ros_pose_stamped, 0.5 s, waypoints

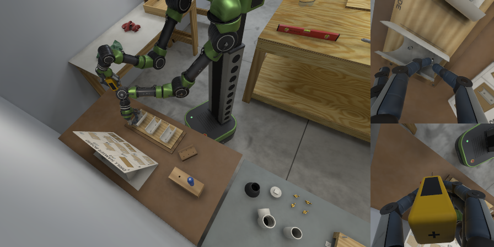R 664 -141 1093, -1 0 -100, -92 39 1, 35, tips 0 -26 144, 12 27 146, -12 27 146. L 659 61 909, -5 -3 -100, 60 80 -5, 41, tips 0 9 145, 12 -10 147, -12 -90 139. Base. Camera 565 839 1907, -16 -49 -86, -87 49 -11
right_pose: {position: {x: 0.6643, y: -0.1409, z: 1.0933}, orientation: {x: 0.551, y: -0.834, z: -0.003, w: 0.006}}
right_gripper: {position: 0.0352}
right_thumb: {thumb_x: 0.0000, thumb_y: -0.0257, thumb_z: 0.1442}
right_index: {index_x: 0.0115, index_y: 0.0265, index_z: 0.1458}
right_middle: {middle_x: -0.0115, middle_y: 0.0268, middle_z: 0.1464}
left_pose: {position: {x: 0.6593, y: 0.0612, z: 0.9087}, orientation: {x: -0.317, y: -0.948, z: 0.021, w: 0.021}}
left_gripper: {position: 0.0413}
left_thumb: {thumb_x: 0.0000, thumb_y: 0.0086, thumb_z: 0.1450}
left_index: {index_x: 0.0115, index_y: -0.0101, index_z: 0.1470}
left_middle: {middle_x: -0.0115, middle_y: -0.0896, middle_z: 0.1387}
base: {forward: 0.0000, left: 0.0000, turn_left: 0.000}

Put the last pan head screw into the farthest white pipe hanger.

right_pose: {position: {x: 0.6640, y: -0.1405, z: 1.0945}, orientation: {x: 0.551, y: -0.834, z: -0.003, w: 0.006}}
right_gripper: {position: 0.0208}
right_thumb: {thumb_x: 0.0000, thumb_y: 0.0059, thumb_z: 0.1309}
right_index: {index_x: 0.0115, index_y: -0.0022, index_z: 0.1351}
right_middle: {middle_x: -0.0115, middle_y: -0.0009, middle_z: 0.1359}
left_pose: {position: {x: 0.6593, y: 0.0613, z: 0.8985}, orientation: {x: -0.317, y: -0.948, z: 0.026, w: 0.027}}
left_gripper: {position: 0.0264}
left_thumb: {thumb_x: 0.0000, thumb_y: 0.0065, thumb_z: 0.1444}
left_index: {index_x: 0.0115, index_y: -0.0052, index_z: 0.1451}
left_middle: {middle_x: -0.0115, middle_y: -0.0895, middle_z: 0.1393}
base: {forward: -0.0004, left: 0.0007, turn_left: 0.000}
